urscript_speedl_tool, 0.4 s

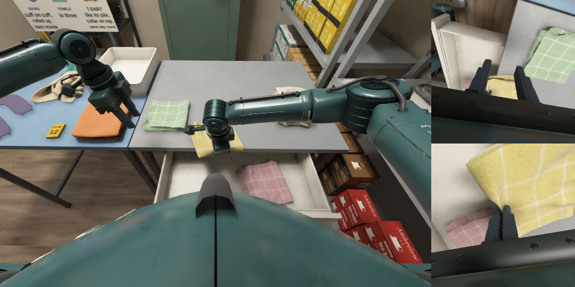R 18 500 361, 8 97 22, -18 -20 96, 3. L -247 370 376, 21 98 0, 1 0 100, 40. Base. Head 0 53. Camera 1345, 0 79 61, 100 0 0

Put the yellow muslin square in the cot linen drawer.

speedl(in_tool([0.019, -0.026, -0.005, 0.02, -0.02, 0.20]), a=5) # right
rq_move(242) # right
speedl(in_tool([0.000, 0.000, 0.000, 0.00, 0.00, 0.00]), a=5) # left
rq_move(163) # left
set_base([0.000, 0.000, 0.000])
set_head([0.00, 0.00])
